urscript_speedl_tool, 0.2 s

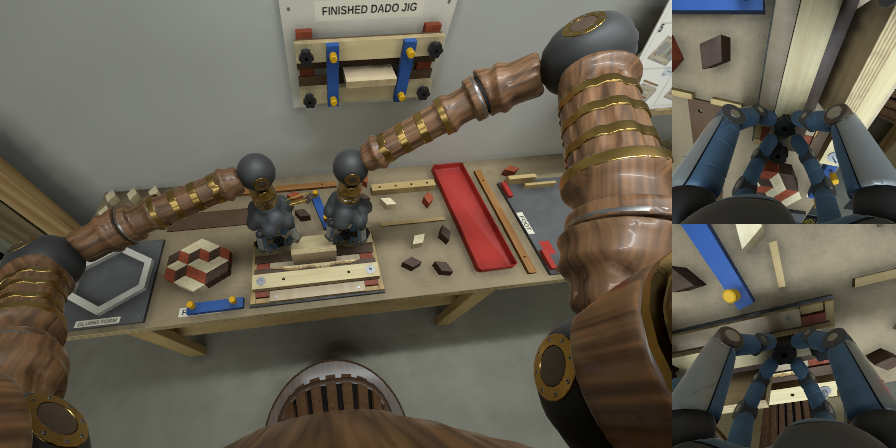R 33 735 453, 0 100 0, 63 0 -78, 36, tips 0 -28 178, 28 -1 178, 1 27 178, -26 0 178. L -172 726 430, 0 100 0, 91 0 -41, 35, tips 0 27 178, 28 0 177, 0 -27 178, -28 0 178. Base. Camera 786, 0 83 55, 100 0 0

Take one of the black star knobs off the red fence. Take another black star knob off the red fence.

speedl(in_tool([0.001, 0.005, -0.092, 0.00, 0.00, 0.00]), a=5) # right
rq_move(175) # right
set_thumb([0.000, -0.068, 0.005]) # right
set_index([0.065, 0.005, 0.004]) # right
set_middle([0.000, 0.072, 0.005]) # right
set_ring([-0.071, 0.000, 0.005]) # right
speedl(in_tool([-0.037, 0.009, -0.124, -0.01, 0.01, 1.09]), a=5) # left
rq_move(177) # left
set_thumb([0.000, 0.064, 0.005]) # left
set_index([0.065, 0.000, 0.004]) # left
set_middle([0.000, -0.066, 0.005]) # left
set_ring([-0.067, 0.000, 0.005]) # left
set_base([0.000, 0.000, 0.00])
